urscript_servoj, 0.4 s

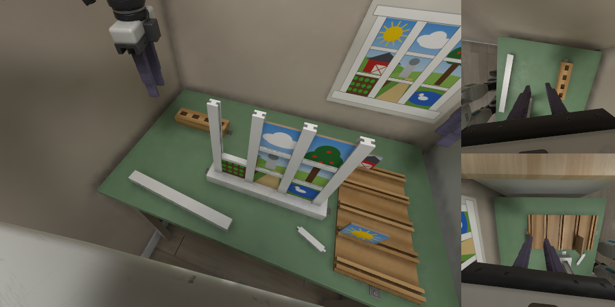R joints 108 46 -116 62 -73 85 -62, 565 -407 989, 0 0 -100, -96 27 0, 30. L joints 111 43 -112 73 -73 88 -54, 554 319 1018, 0 0 -100, 99 15 0, 40. Torso joints 378. Base. Head 13 53. Camera 142 17 1338, 59 13 -80, 22 -97 0
servoj([1.8911, 0.8105, -2.0167, 1.0898, -1.2812, 1.4896, -1.0760]) # right
rq_move(196) # right
servoj([1.9448, 0.7428, -1.9592, 1.2747, -1.2761, 1.5303, -0.9503]) # left
rq_move(176) # left
set_torso([0.378])
set_base([0.000, 0.000, 0.0000])
set_head([0.2267, 0.9260])

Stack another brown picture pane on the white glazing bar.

servoj([1.8906, 0.8123, -2.0165, 1.0890, -1.2821, 1.4877, -1.0779]) # right
servoj([1.9437, 0.7377, -1.9589, 1.2718, -1.2757, 1.5314, -0.9484]) # left
set_base([0.000, 0.000, 0.1427])
set_head([0.2245, 0.9260])
